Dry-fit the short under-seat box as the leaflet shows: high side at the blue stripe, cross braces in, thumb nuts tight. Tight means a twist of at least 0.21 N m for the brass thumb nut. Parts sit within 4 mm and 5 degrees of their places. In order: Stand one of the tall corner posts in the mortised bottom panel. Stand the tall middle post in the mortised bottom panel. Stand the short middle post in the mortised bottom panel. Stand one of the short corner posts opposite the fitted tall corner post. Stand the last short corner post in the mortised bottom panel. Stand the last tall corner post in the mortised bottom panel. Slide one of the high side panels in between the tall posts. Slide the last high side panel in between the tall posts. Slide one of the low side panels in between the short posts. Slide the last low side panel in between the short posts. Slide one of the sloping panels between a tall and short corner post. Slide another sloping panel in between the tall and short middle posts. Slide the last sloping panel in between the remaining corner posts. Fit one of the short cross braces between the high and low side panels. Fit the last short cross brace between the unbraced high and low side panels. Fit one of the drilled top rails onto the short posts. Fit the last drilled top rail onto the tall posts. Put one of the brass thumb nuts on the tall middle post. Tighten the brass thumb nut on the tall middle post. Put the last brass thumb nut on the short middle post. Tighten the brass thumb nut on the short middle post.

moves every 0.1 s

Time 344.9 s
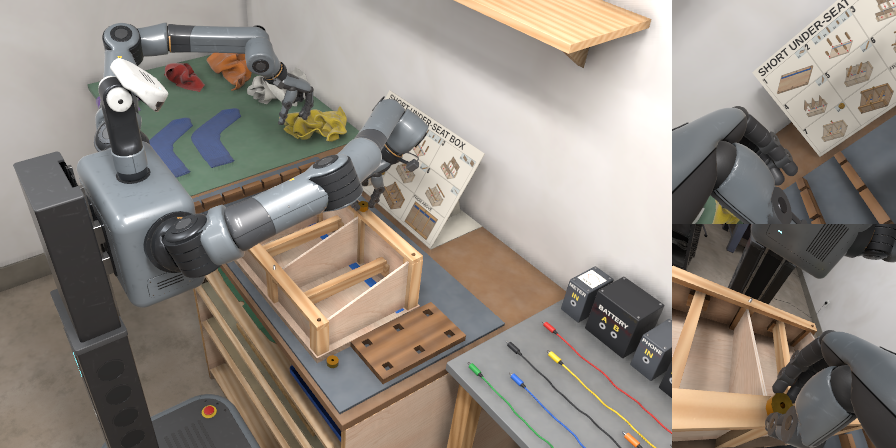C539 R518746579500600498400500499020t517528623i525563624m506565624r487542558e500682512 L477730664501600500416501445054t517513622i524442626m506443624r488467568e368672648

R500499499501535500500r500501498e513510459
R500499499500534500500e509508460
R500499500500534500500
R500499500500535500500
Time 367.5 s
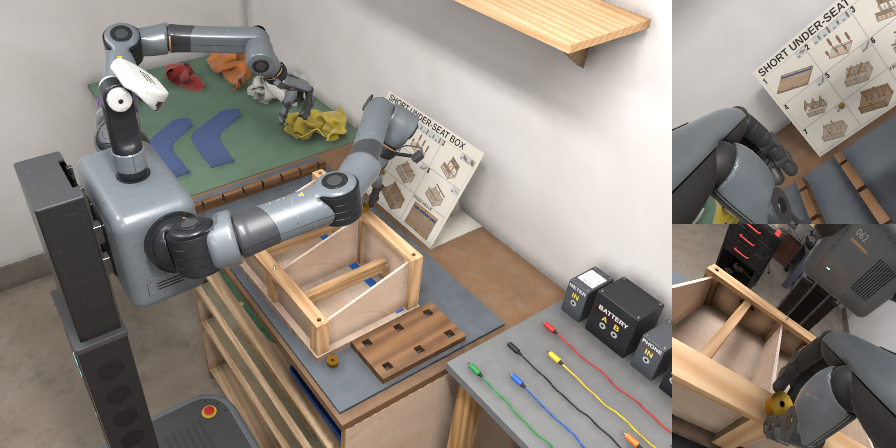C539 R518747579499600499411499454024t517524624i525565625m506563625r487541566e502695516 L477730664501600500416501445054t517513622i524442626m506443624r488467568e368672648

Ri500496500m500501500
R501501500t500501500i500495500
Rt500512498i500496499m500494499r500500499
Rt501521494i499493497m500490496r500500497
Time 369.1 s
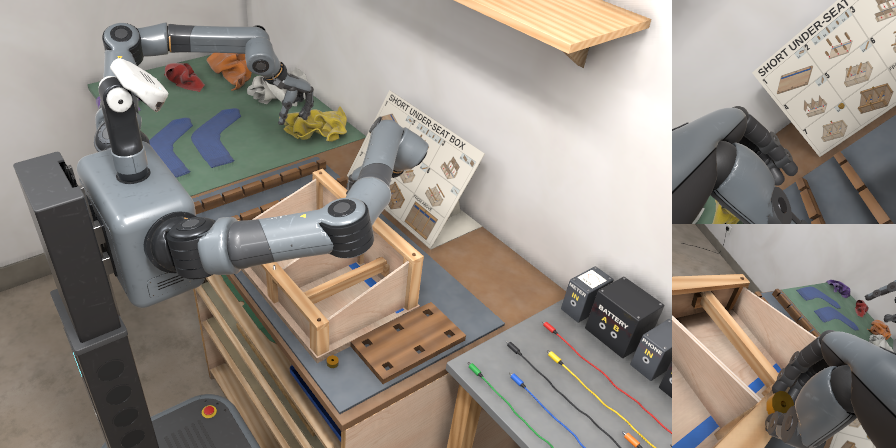C539 R518747580499600498425500566018t516528623i525562624m506562624r487542557e505690487 L477730664501600500416501445054t517513622i524442626m506443624r488467568e368672648

R501500500500532499500
R501500499500531500500
R501499499501531500500e491484477
R501500499500532499500
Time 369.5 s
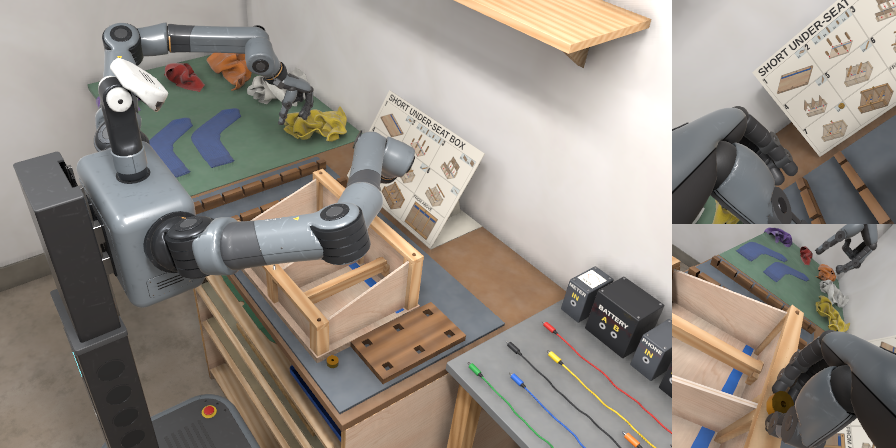C539 R518747580499600498463501593018t516528623i525562624m506562624r487542557e502684476 L477730664501600500416501445054t517513622i524442626m506443624r488467568e368672648

R501500499500532499500
R501500498500532499500
R501500498500532499500
R501500499500532499500
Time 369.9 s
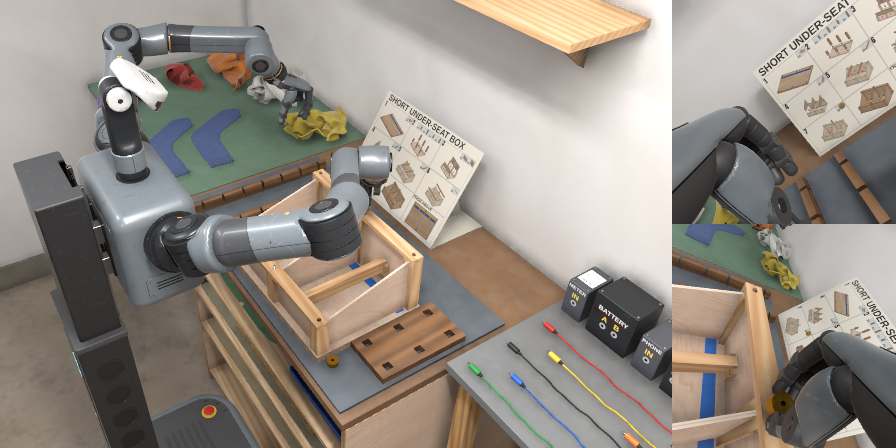C539 R518747580499600499510501600018t516528623i525563624m506562624r487542557e498677471 L477730664501600500416501445054t517513622i524442626m506443624r488467568e368672648

R501500499500532500500e494488499
R501500498500532500500
R502500498499525499500
R502500499499513499500
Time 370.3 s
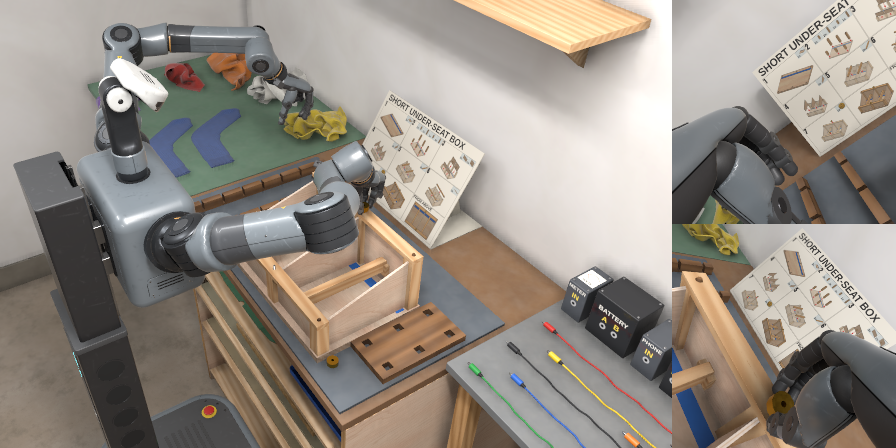C539 R518747580498600499550501586018t515528623i525562624m506562624r487542557e496674471 L477730664501600500416501445054t517513622i524442626m506443624r488467568e368672648

hold
Rt508531488m500484492r500501500
hold
R502500498499502499500
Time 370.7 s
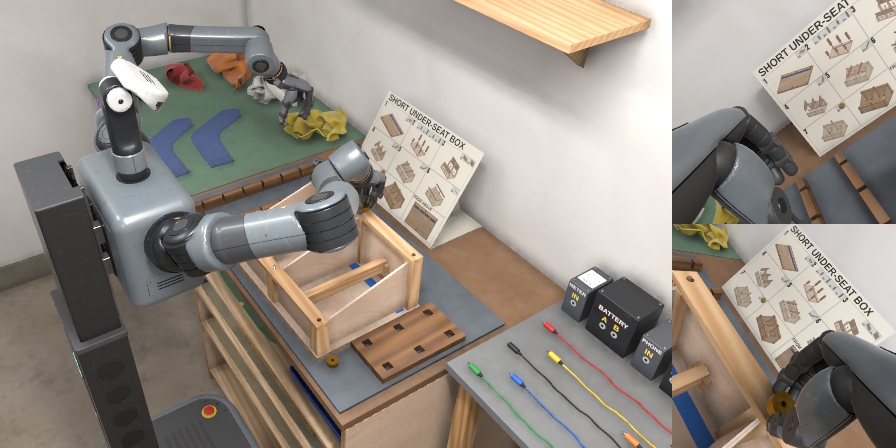C539 R518747580499600499553501585018t515528623i525562624m506562624r486542557e497674471 L477730664501600500416501445054t517513622i524442626m506443624r488467568e368672648

R502500498499505499500
R502500498500508500500
R502500498500508500500
R502500498499508499500
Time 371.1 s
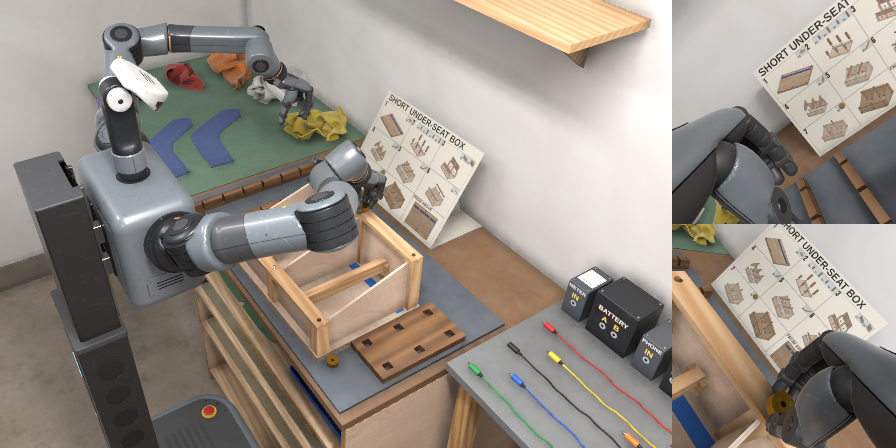C539 R518747580499600500560501580018t516528623i525562624m506562624r486543557e497674472 L477730664501600500416501445054t517513622i524442626m506443624r488467568e368672648

R502500498499509499500
R502500498499509500500
R502500498499508500500
R502500498499508499500
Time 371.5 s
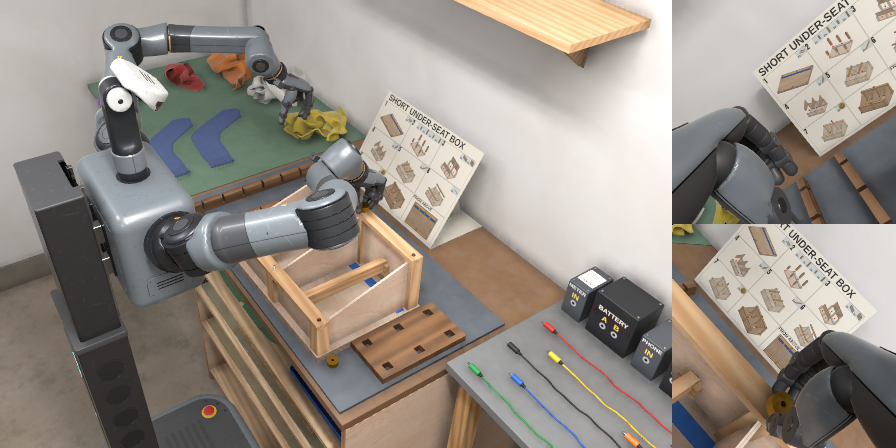C539 R519747580499600499569501573018t515528623i525562624m506562624r486543557e497674473 L477730664501600500416501445054t517513622i524442626m506443624r488467568e368672648

R502500498499509499500
R502500498499509500500
R502501498500508500500t509531488
R502500497500508499500e499496505
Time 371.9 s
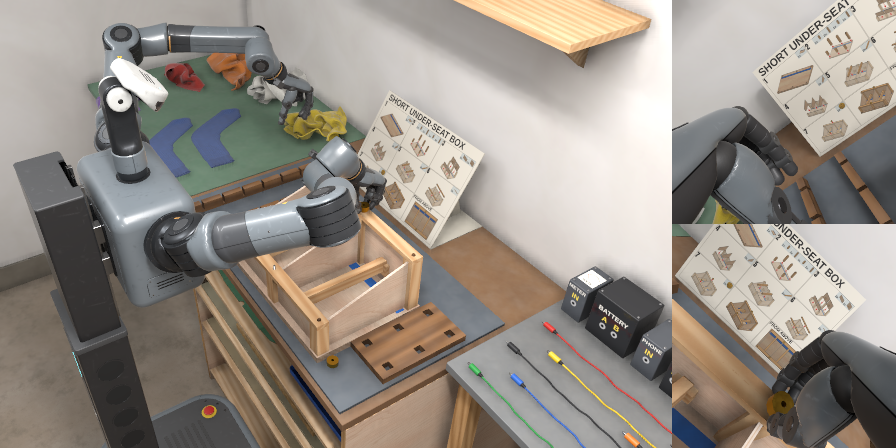C539 R519747580499600500576501565018t515528623i525562624m506562624r486543557e497674475 L477730664501600500416501445054t517513622i524442626m506443624r488467568e368672648

R502500497499509500500
R502500498499509500500
R502501498499509500500
R502501498499509499500
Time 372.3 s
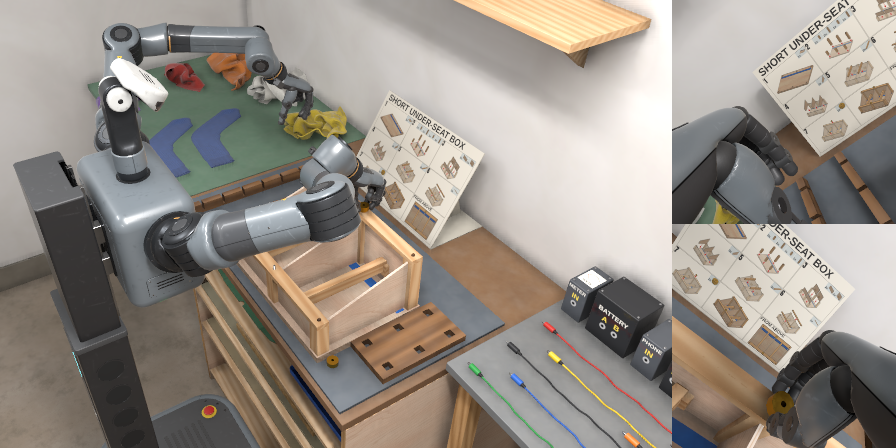C539 R518747580499600500583501556018t515528623i525562624m506562624r486543557e497673477 L477730664501600500416501445054t517513622i524442626m506443624r488467568e368672648

R502500497499509499500
R502500497499509500500
R502501498499509500500t510531488
R502501498499509500500
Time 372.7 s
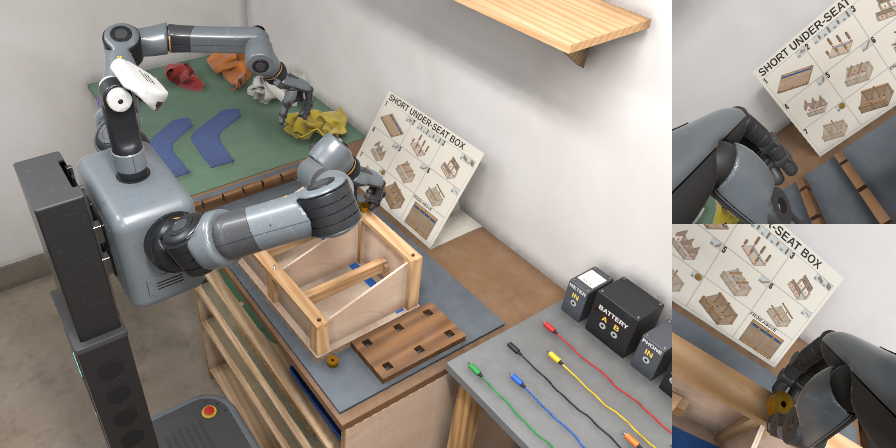C539 R519747580499600500589501546018t515527623i525562624m506562624r486543557e498672479 L477730664501600500416501445054t517513622i524442626m506443624r488467568e368672648

R502500497499509500500
R502500497499509500500
R502501498499509499500
R502501497499508499500
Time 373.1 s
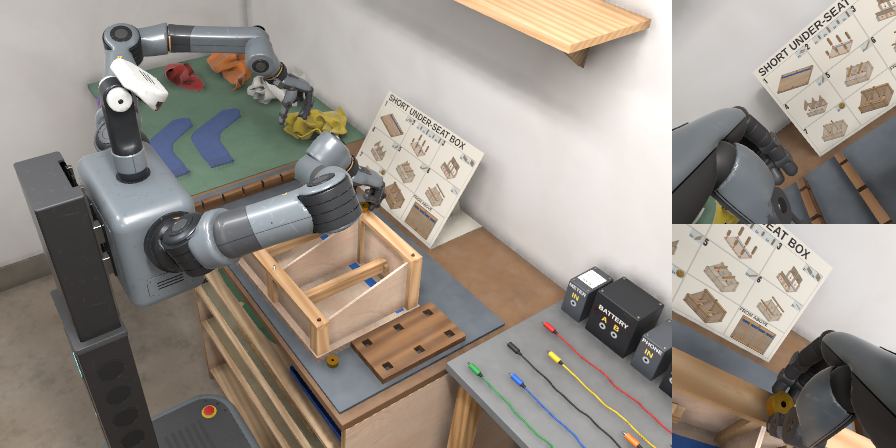C539 R519747580499600500593501536019t515527623i525562624m506562624r486543557e498672482 L477730664501600500416501445054t517513622i524442626m506443624r488467568e368672648

R502500497499505500500t511532487
hold
hold
Rt507518495i499491497m500491496
Rt500502500i500499500m500499500
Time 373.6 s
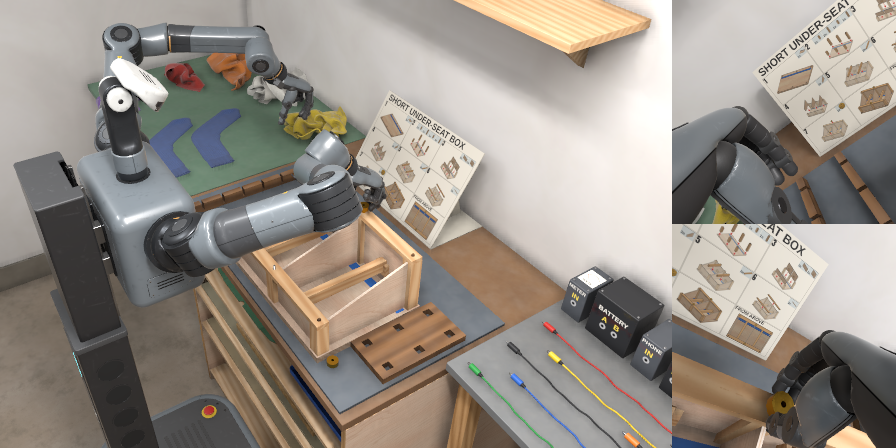C539 R519747580499600500594501533019t515527623i525562624m506562624r486543557e498672483 L477730664501600500416501445054t517513622i524442626m506443624r488467568e368672648

Rt500499500i500501500m500501500
Rt500499500i500502500m500502500
Rt500499500i500502500m500503500
Rt500498500i500502500m500503500
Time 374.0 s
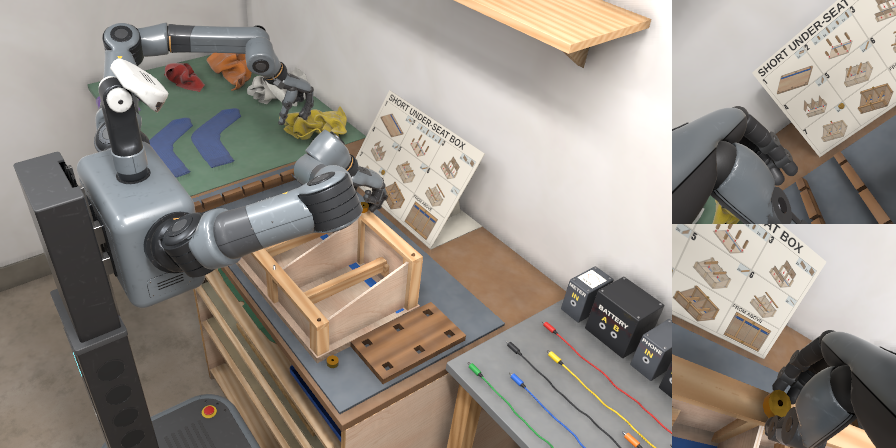C539 R519747579499600499595501532024t515524624i525565625m506564624r486543557e498672483 L477730664501600500416501445054t517513622i524442626m506443624r488467568e368672648

Rt501494500i501508500m500508500r500499503
Rt501492500i501511500m500511500r500499505
Rt501494500i501509500r500499505
Rt501497500r500499506
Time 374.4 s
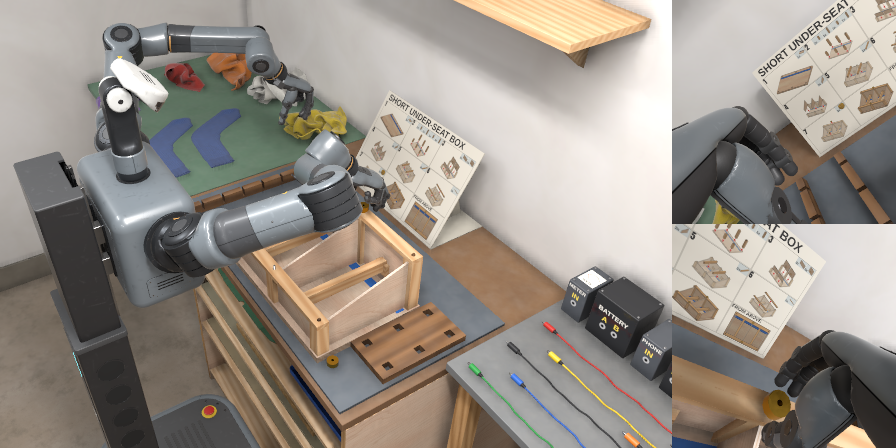C539 R519747579499600499595501532041t516518624i526575625m506574625r487542561e498672483 L477730664501600500416501445054t517513622i524442626m506443624r488467568e368672648

R500500500t501500500i500501500r500499505
Rr500499504
hold
hold
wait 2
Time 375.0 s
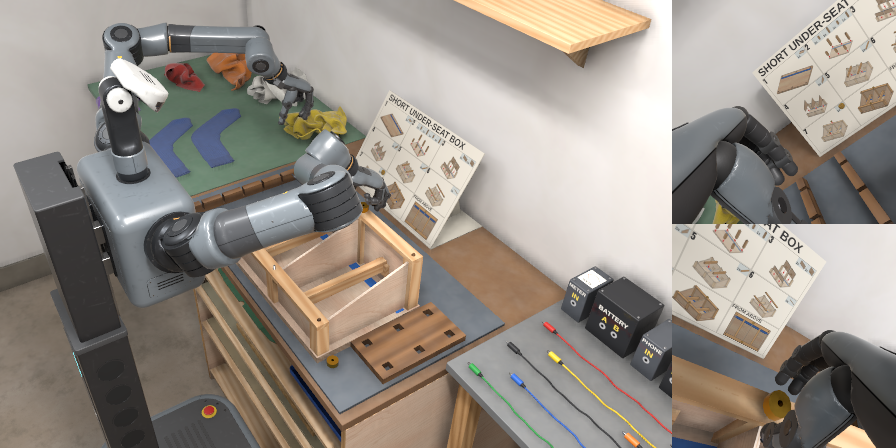C539 R519747579499600499595501532042t517517624i526576625m506576625r487540566e498672483 L477730664501600500416501445054t517513622i524442626m506443624r488467568e368672648

R500499500 L500499500
R500495500e499493501 L500496500e500495500
R500490500e499488501 L500491500e500490500
R500486500e500485501 L500485499e500485500
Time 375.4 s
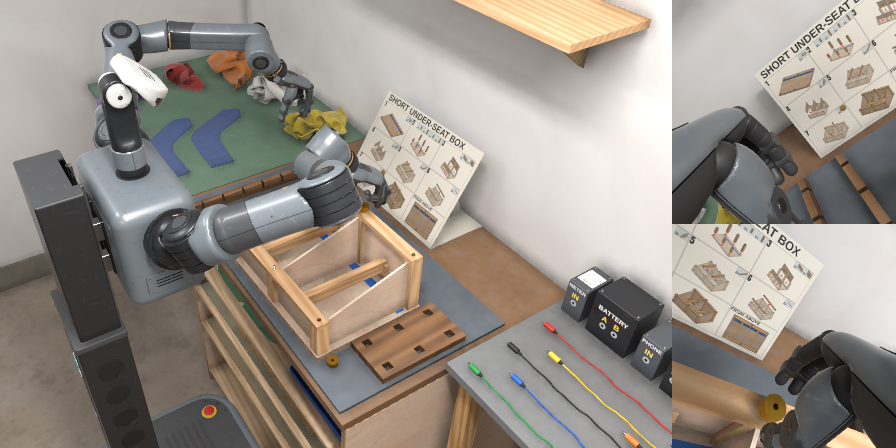C539 R519744579499600499595501532042t517517624i526576625m506576625r487540566e498669483 L477727664501600500416501445054t517513622i524442626m506443624r488467568e368670648

R499482499e500482500 L499482499e500482500
R499477500e500479500 L500477500e500479500
R500474500e499477499 L500474500e500478500
R500475500e499478499 L500475500e500478500
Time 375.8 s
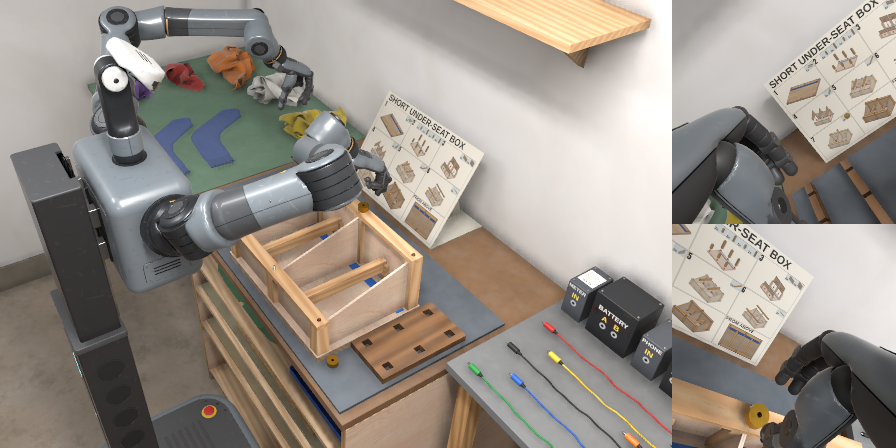C539 R519734579499600499595501532042t517517624i526576625m506576625r487540566e498660483 L477717664501600500416501445054t517513622i524442626m506443624r488467568e368662647

R500478500e500479500 L500478500e500479500
R500478499e500479500 L500478500e500479500
R500478499e500479500 L500478500e499479500
R500480500e500479500 L500479500e500479500
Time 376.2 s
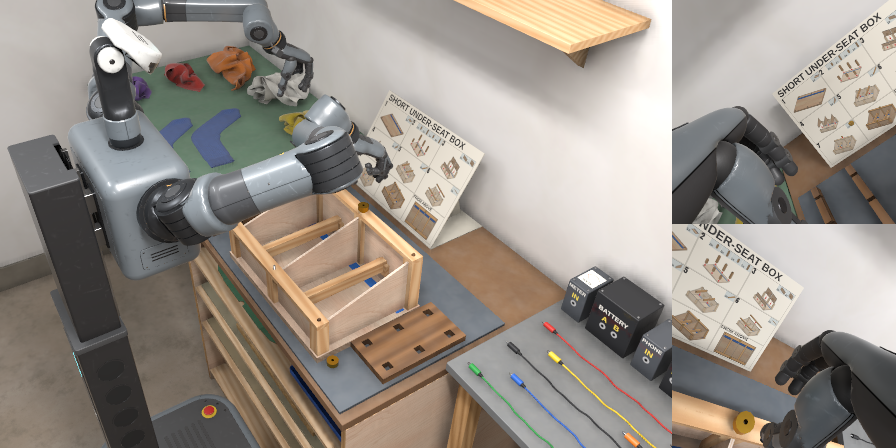C539 R519724579499600499595501532042t517517624i526576625m506576625r487540566e497651483 L477707664501600500416501445054t517513622i524442626m506443624r488467568e368652647

R500480500e500479501 L499480500e500479500
R500478500e500479500 L499479500e500479500
R500479500e500479500 L500479500e500479500
R500479500e500479500 L500479500e500479500
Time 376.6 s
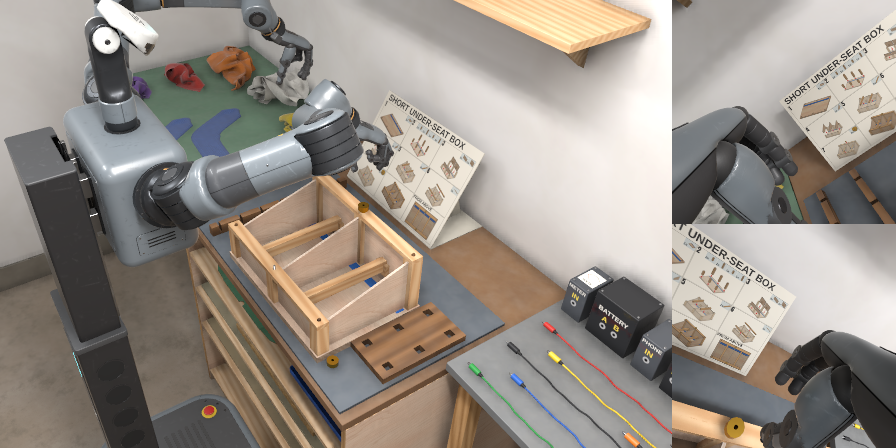C539 R519716579499600499595501532042t517517624i526576625m506576625r487540566e497642483 L477698664501600500416501445054t517513622i524442626m506443624r488467568e367643647

R500480500e500479500 L500480500e500479500
R500479500e500479500 L500479500e500479500
R500479500e500479500 L500479499e500479500
R500479500e500479500 L500479499e500479500
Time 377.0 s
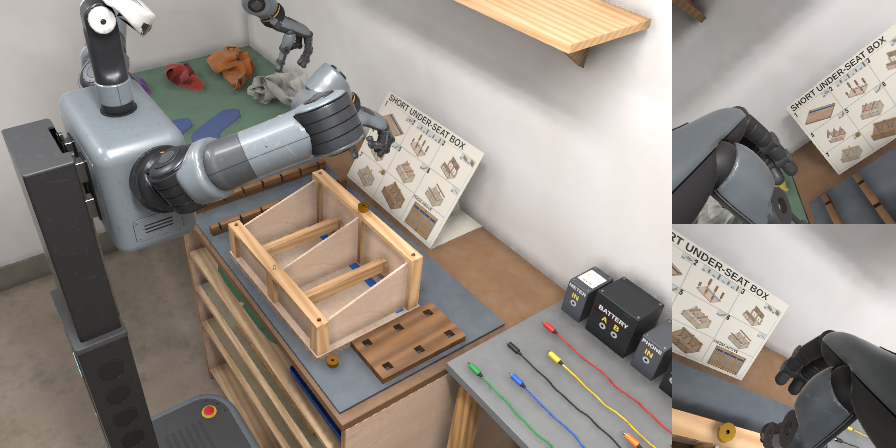C539 R519706579499600499595501532042t517517624i526576625m506576625r487540566e497633483 L477689664501600500416501445054t517513622i524442626m506443624r488467568e367634647

R500480499e500480500 L500480500e500479500
R500479499e500479500 L500479500e500479500
R500479500e500479500 L500479500e500479500
R500480500e500480501 L500480500e500479500
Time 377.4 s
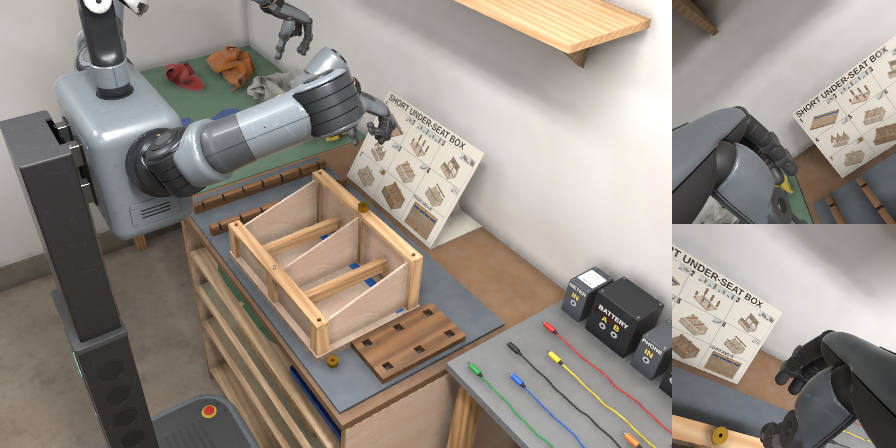C539 R519697579499600499595501532042t517517624i526576625m506576625r487540566e497624483 L477680664501600500416501445054t517513622i524442626m506443624r488467568e368625647

R499480500e500480500 L500479500e500479500
R499480500e500480500 L500480500e500480500
R500482500e500481501 L500482500e500480500
R500487500e501482502 L499487500e500482501
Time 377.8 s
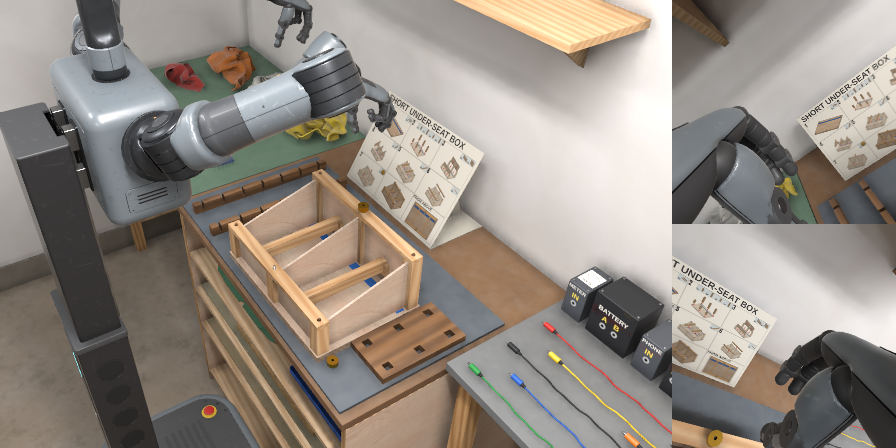C539 R519690579499600499595501532042t517517624i526576625m506576625r487540566e497615483 L477672664501600500416501445054t517513622i524442626m506443624r488467568e368616647

R500492500e501488501 L500492499e500488501
L500497500e500495500
hold
hold
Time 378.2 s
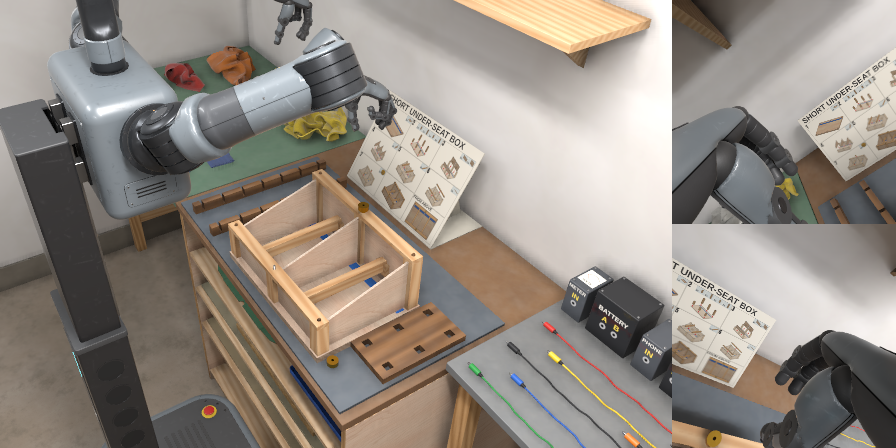C539 R519689579499600499595501532042t517517624i526576625m506576625r487540566e498612483 L477671664501600500416501445054t517513622i524442626m506443624r488467568e368613648

hold
hold
hold
Re506514496
Re511527493
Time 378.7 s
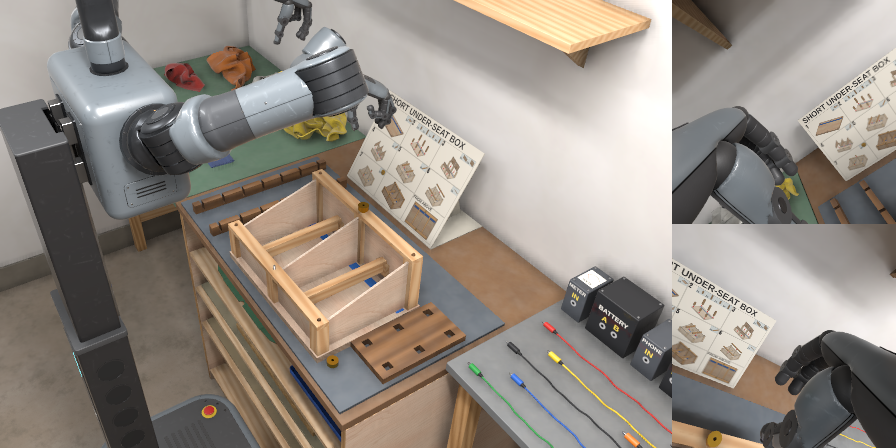C539 R519688579499600499595501532042t517517624i526576625m506576625r487540566e499614483 L477671664501600500416501445054t517513622i524442626m506443624r488467568e368613648

Re512531493
Re511532494
Re509531497
Re508533497
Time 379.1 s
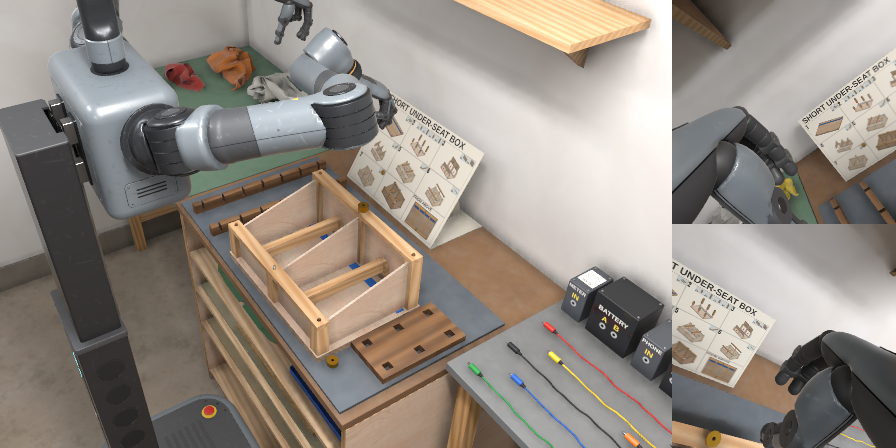C539 R519688579499600499595501532042t517517624i526576625m506576625r487540566e503628480 L477671664501600500416501445054t517513622i524442626m506443624r488467568e368613648

R499500500e507535498
Re505534500
Re504535501
Re503537503
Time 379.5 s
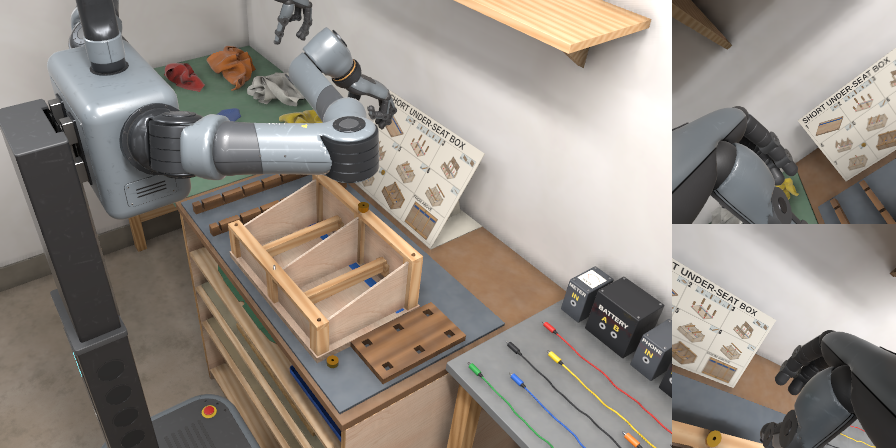C539 R519688579499600499595501532042t517517624i526576625m506576625r487540566e506643480 L477671664501600500416501445054t517513622i524442626m506443624r488467568e368613648

Re501538506
Re499539507
Re497539509
Re494541512
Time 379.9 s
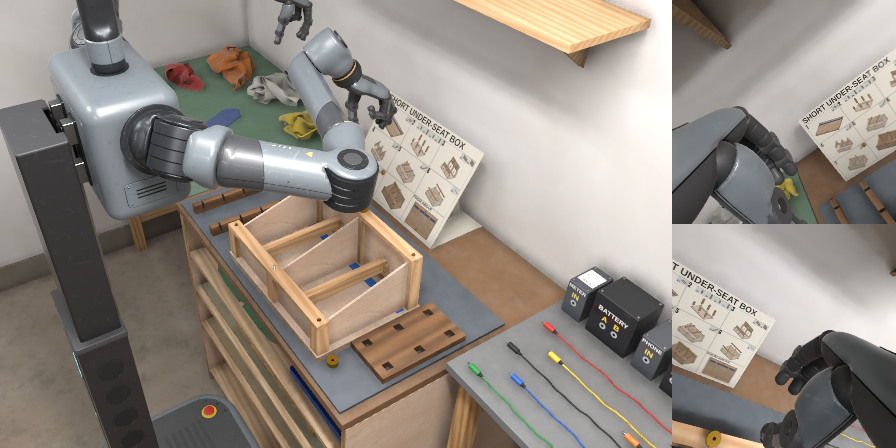C539 R519688579499600499595501532042t517517624i526576625m506576625r487540566e505660482 L477671664501600500416501445054t517513622i524442626m506443624r488467568e368613647

Re492540513
R499502498
R499505495
R497509489500499499500
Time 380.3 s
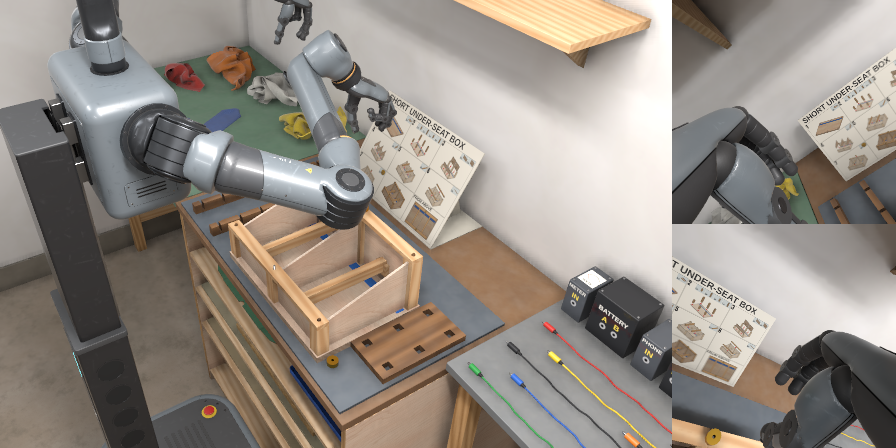C539 R519690578499600499595501532042t517517624i526576625m506576625r487540566e503670484 L477671664501600500416501445054t517513622i524442626m506443624r488467568e368613647

R495514483500498500500
R494520475500498500500
R494525469500498500500
R492531463499497500500
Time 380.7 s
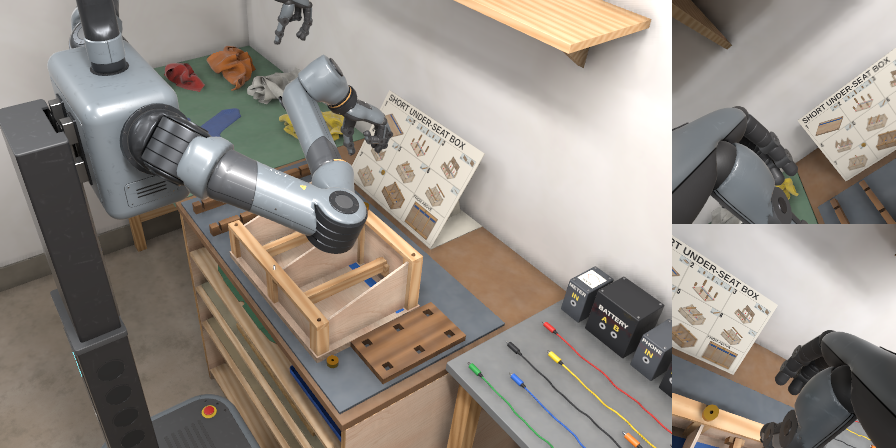C539 R516699567499600499594501535042t517517624i526576625m506576625r487540566e500674472 L477671664501600500416501445054t517513622i524442626m506443624r488467568e368613647

R490534459499496500500e479507451
R489536457500496500500e474503449
R490535458500497500500
R490534460500497500500
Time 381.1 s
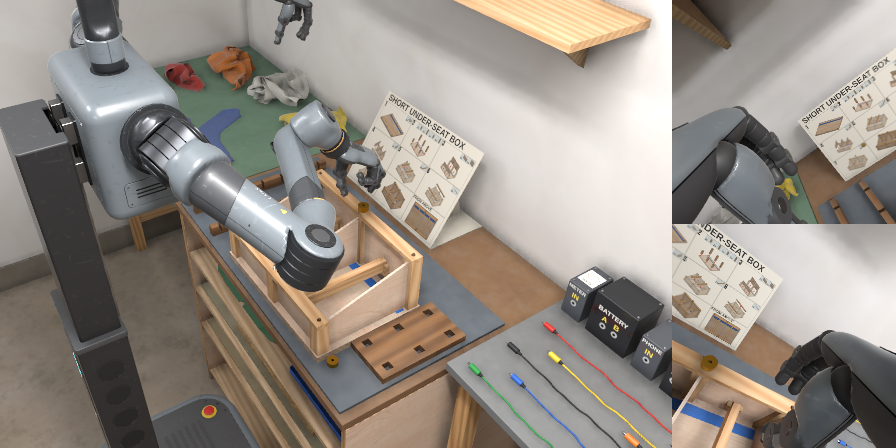C539 R512714548500600499592501540042t517517624i526576625m506576625r487540566e489675450 L477671664501600500416501445054t517513622i524442626m506443624r488467568e368613648

R491530466500497500500e471496462
R491528470500497501500e459525470
R492529468500497501500e444544473
R492532463499497500500e438534472
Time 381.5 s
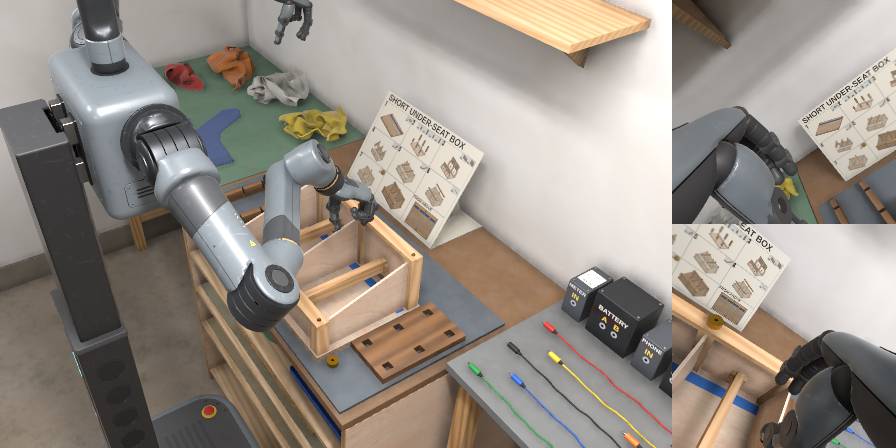C539 R508727534499600500590501544042t517517624i526576625m506576625r487540566e471682435 L477671664501600500416500445054t517513622i524442626m506443624r488467568e368613647

R491533459499497499500e446506470
R490535457500497499500
R490537457500497500500
R490538457500497500500
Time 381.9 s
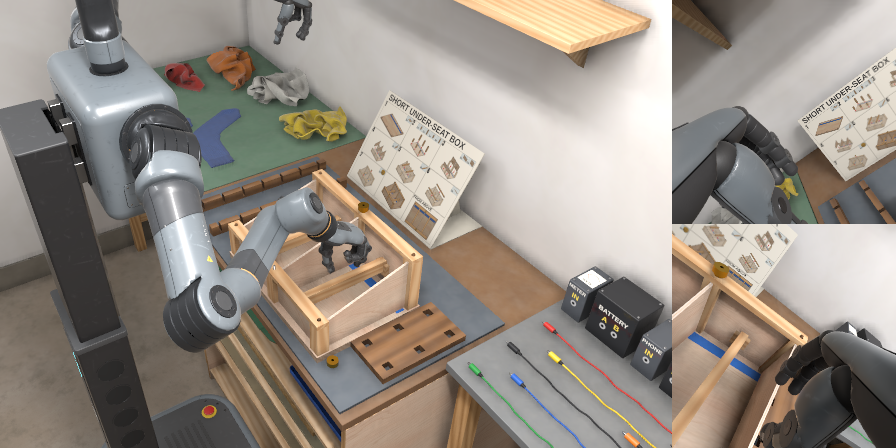C539 R504742516500600500587500549042t517517624i526576625m506576625r487540566e450680423 L477671664501600500416501445054t517513622i524442626m506443624r488467568e368613647

R490537458500497500500
R490537459500497500500
R491539463500497500500
R492541467500498500500
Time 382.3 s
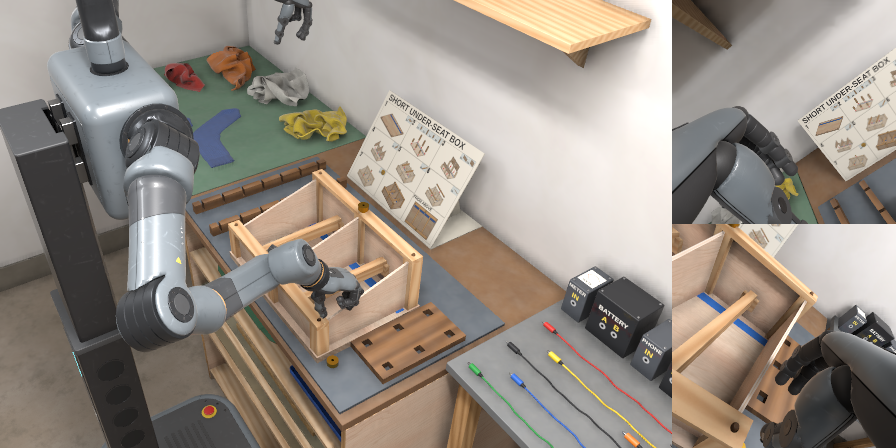C539 R500758499500600500585500553042t517517624i526576625m506576625r487540566e435674418 L477671664501600500416501445054t517513622i524442626m506443624r488467568e368613648

R495542476500498500500
R497542486
R499538494
R499532498e497520509
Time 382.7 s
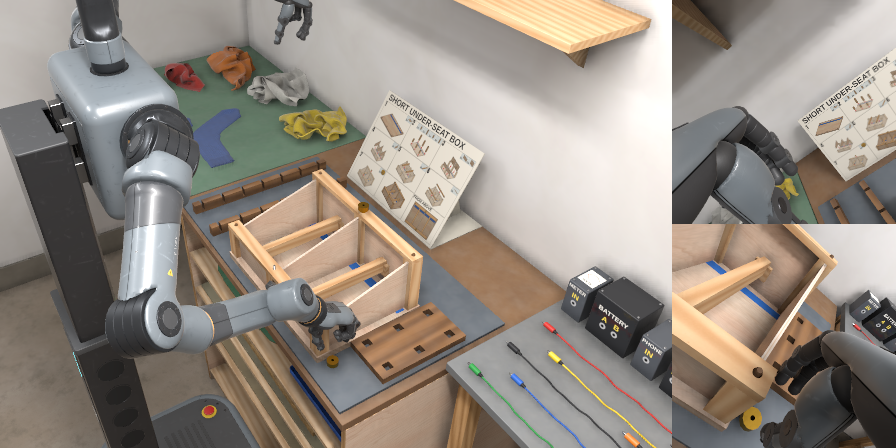C539 R498775493500600500584500554042t517517624i526576625m506576625r487540566e429682420 L477671664501600500416501445054t517513622i524442626m506443624r488467568e368613647

R500522500e499514507
R500513500
R500507500
hold
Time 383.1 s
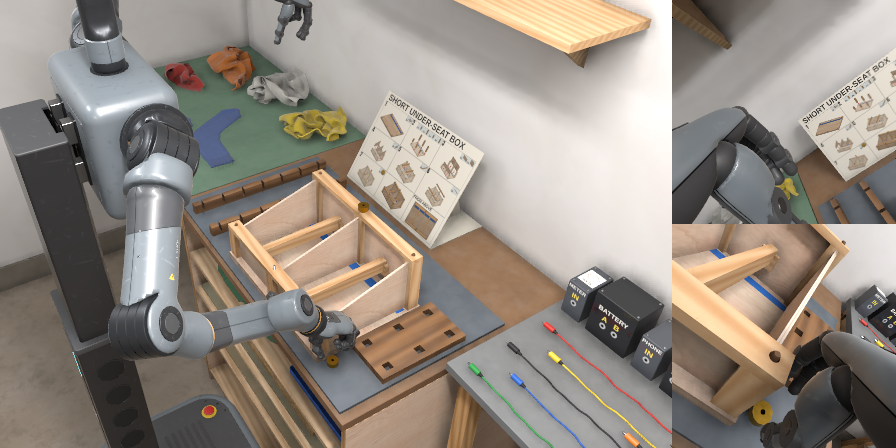C539 R498781493500600500584500554042t517517624i526576625m506576625r487540566e428686423 L477671664501600500416501445054t517513622i524442626m506443624r488467568e368613647

hold
R500502500
R500506500
R500511500
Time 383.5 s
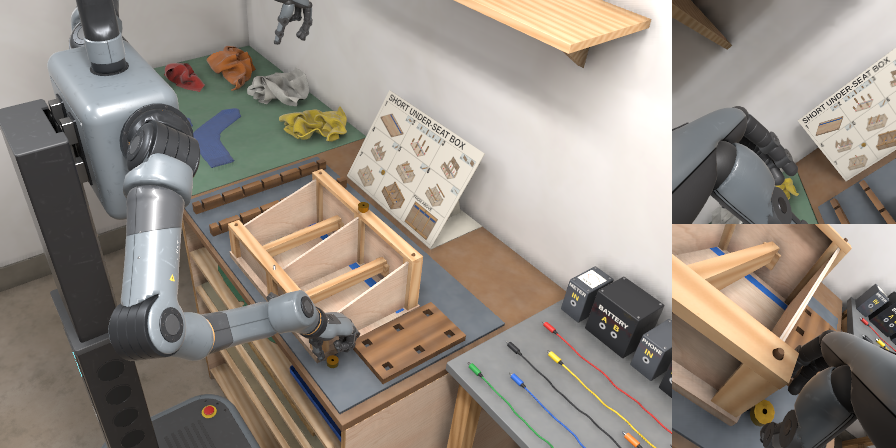C539 R498783493500600500584500554042t517517624i526576625m506576625r487540566e428687423 L477671664501600500416501445054t517513622i524442626m506443624r488467568e368613647

R500515500
R501517500
R501517500
R500513500
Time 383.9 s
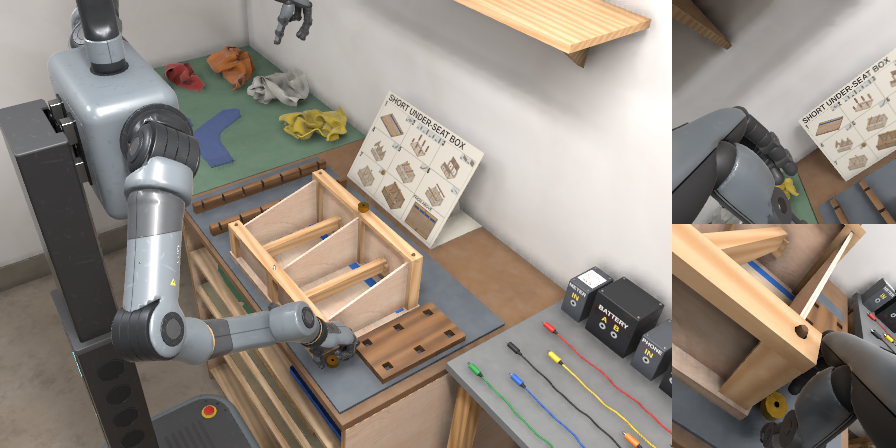C539 R498790493500600500584500554042t517517624i526576625m506576625r487540566e427692426 L477671664501600500416501445054t517513622i524442626m506443624r488467568e368613647

R500508500
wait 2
R500500500
hold
Rt500503500i500497500m500497500
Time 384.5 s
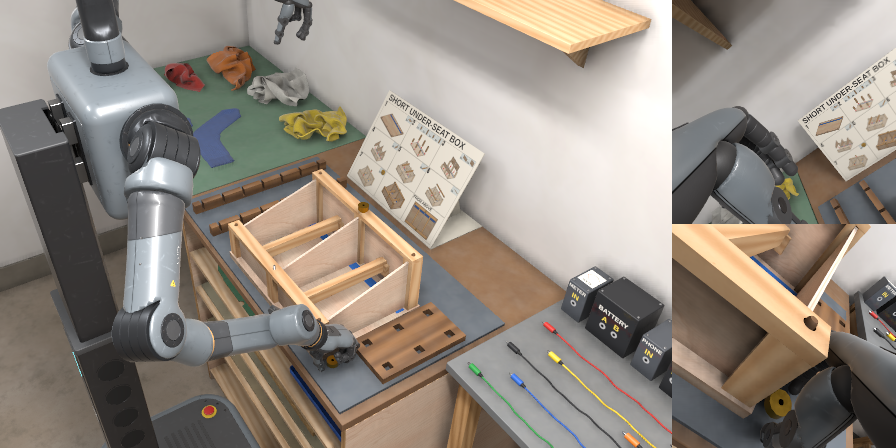C539 R499791493500600500584500554042t517517624i526576625m506576625r487540566e427694427 L477671664501600500416501445054t517513622i524442626m506443624r488467568e368613648

Rt500505500i500495500m500495500
Rt500505500i500495500m500495500
Rt500505500i500495500m500495500
Rt500504500i500495500m500495500
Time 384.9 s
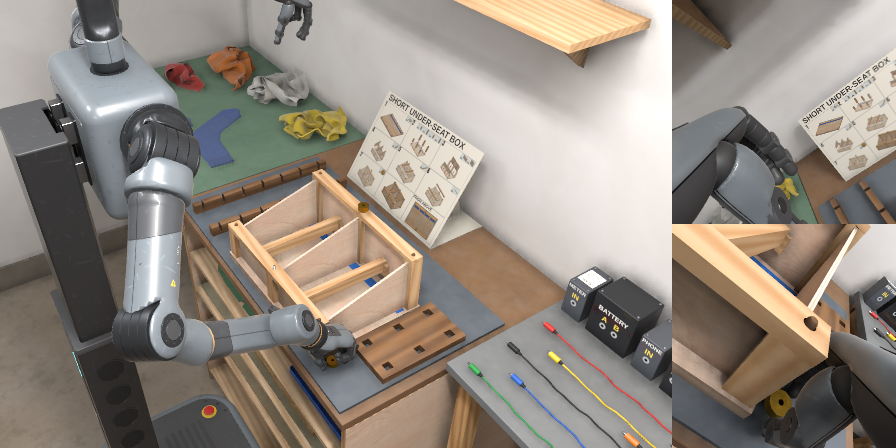C539 R499791494500600500584500554032t517522624i526571625m506571625r487540566e427694427 L477671664501600500416501445054t517513622i524442626m506443624r488467568e368613648

Rt500504500i500495500m500495500
Rt500504500i499495500m500495500
Rt500504500i499495500m500495500
Rt500502500i500499500m500495500
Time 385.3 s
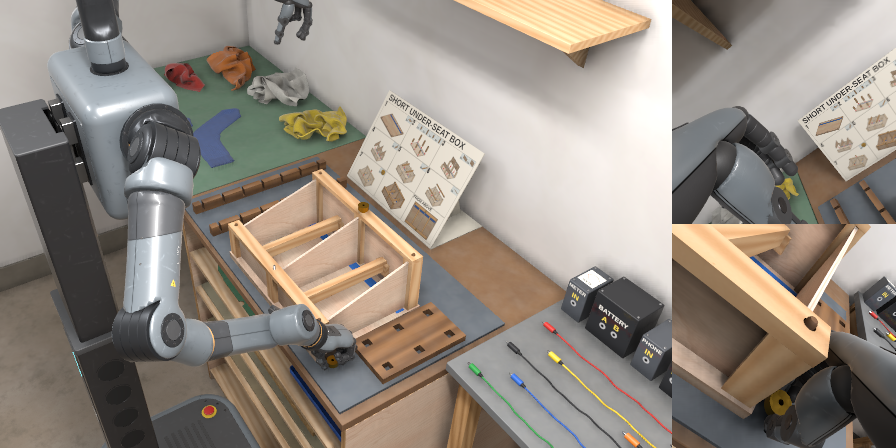C539 R499791494500600500584500554023t517526624i525566625m506565625r487540566e427694427 L477671664501600500416501445054t517513622i524442626m506443624r488467568e368613647

Rt500499500m500495500
Rt500507499i500495499m500498499
Rt502519495i499489497m500493497r500500498
Rt502527491i499486496m500491495r500500497
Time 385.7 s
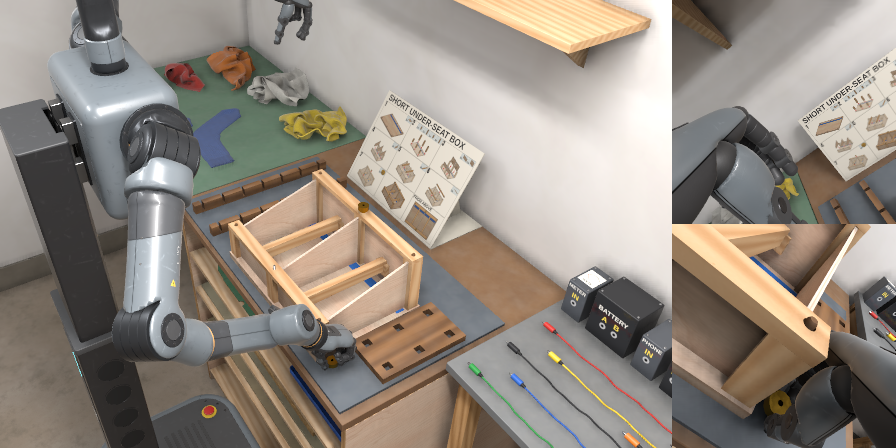C539 R499791493500600500584500554020t517527624i525565625m506562624r487540566e427694427 L477671664501600500416501445054t517513622i524442626m506443624r488467568e368613647

hold
R500499500i499485496m500490496r500500497
R500496500t504523492i499485495r500500497
R500491500i499484495
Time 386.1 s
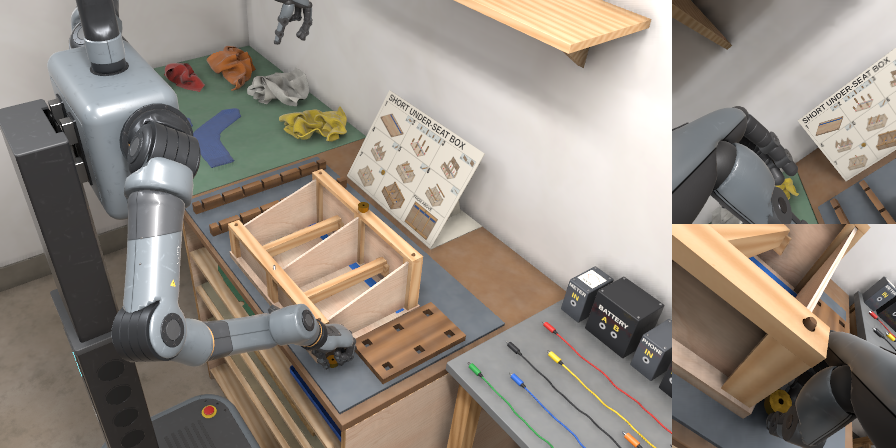C539 R498791493500600500584500554018t516529623i525565625m506562624r487540562e427693427 L477671664501600500416501445054t517513622i524442626m506443624r488467568e368613648

R500483500r500500497
R500474500
R499464500t504527490i499483494m500489495r500501497
R499457500500499500500t505530488i498481493m500487494
